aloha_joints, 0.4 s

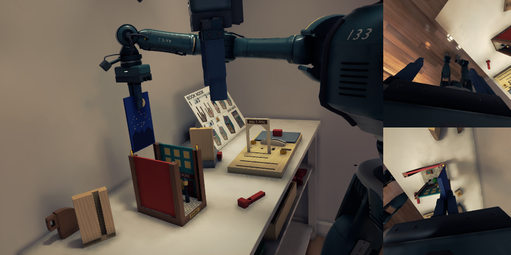R joints 95 33 -79 50 -96 103 -36, 605 -318 348, 0 1 -100, 80 -61 0, 5. L joints 138 44 -112 102 -55 97 -127, 403 205 470, 0 0 -100, 0 -100 0, 110. Torso joints 444. Base. Camera 437 653 540, 1 -96 -28, -99 2 -11
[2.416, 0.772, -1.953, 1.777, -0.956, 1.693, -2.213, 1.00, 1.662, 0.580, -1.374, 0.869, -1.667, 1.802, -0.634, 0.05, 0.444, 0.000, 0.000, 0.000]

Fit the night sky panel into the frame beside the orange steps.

[2.416, 0.772, -1.952, 1.777, -0.956, 1.693, -2.213, 1.00, 1.638, 0.589, -1.377, 0.887, -1.669, 1.780, -0.626, 0.00, 0.444, 0.000, 0.000, 0.000]
